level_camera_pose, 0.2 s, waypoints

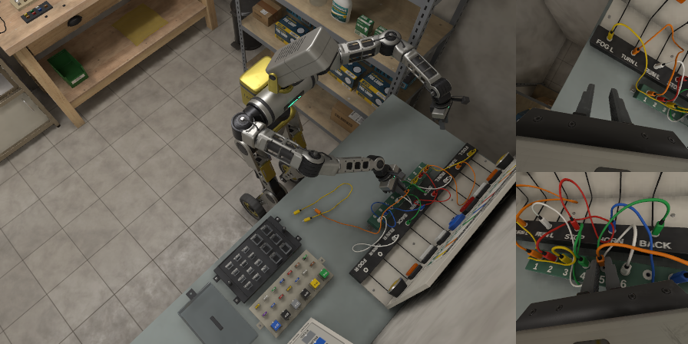R 539 1559 669, 68 67 -31, -41 0 -91, 12. L 724 1457 935, 35 91 -20, -49 0 -87, 28. Base. Camera 2469, -4 89 44, 100 5 0
R635890417568567469459500409012 L681864484535591480451500413028 B500500500

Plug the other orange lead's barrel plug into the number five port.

R634890418568567469459500409000
